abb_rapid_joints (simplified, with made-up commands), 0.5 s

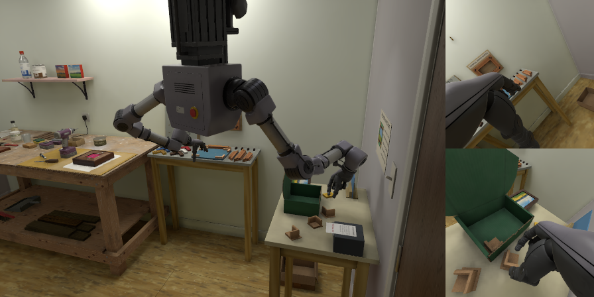R joints 20 21 75 46 -93 -41, 469 -357 116, -39 2 -92, 67 69 -27, 19, tips 15 23 124, 23 70 125, 5 43 74, -11 40 66, -27 38 60. L joints -50 50 115 -31 -27 85, 319 430 173, 26 4 -97, -95 -17 -26, 96, tips 15 12 123, 26 -105 124, 5 -106 125, -16 -106 122, -40 -102 103. Torso joints 748. Base. Camera -806 -951 811, 65 68 -32, 71 -70 -4
T_ROB_R: MoveAbsJ [20.3,21.3,75.0,46.3,-92.9,-41.4], v10, fine, tool0;
T_ROB_R: g_MoveTo 19.0;
T_ROB_R: Set_thumb [15.3,22.8,124.2];
T_ROB_R: Set_index [22.6,70.4,125.5];
T_ROB_R: Set_middle [5.0,43.1,74.4];
T_ROB_R: Set_ring [-11.3,40.3,66.0];
T_ROB_R: Set_little [-27.1,37.9,59.7];
T_ROB_L: MoveAbsJ [-49.7,50.0,115.3,-31.0,-27.5,85.0], v10, fine, tool0;
T_ROB_L: g_MoveTo 96.0;
T_ROB_L: Set_thumb [15.0,12.0,123.1];
T_ROB_L: Set_index [25.9,-105.4,124.4];
T_ROB_L: Set_middle [5.0,-106.2,125.3];
T_ROB_L: Set_ring [-16.1,-106.3,121.7];
T_ROB_L: Set_little [-39.7,-102.1,103.2];
Set_torso [748.2];
Set_base [0.0,0.0,0.0];

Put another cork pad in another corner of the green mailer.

T_ROB_R: MoveAbsJ [21.3,21.6,70.1,46.6,-89.6,-41.0], v40, fine, tool0;
T_ROB_R: g_MoveTo 18.9;
T_ROB_R: Set_thumb [15.4,22.5,124.2];
T_ROB_R: Set_index [23.0,70.4,125.5];
T_ROB_R: Set_middle [5.0,43.2,74.5];
T_ROB_R: Set_ring [-11.5,40.4,65.6];
T_ROB_R: Set_little [-27.2,37.9,59.5];
Set_base [0.0,0.1,0.0];
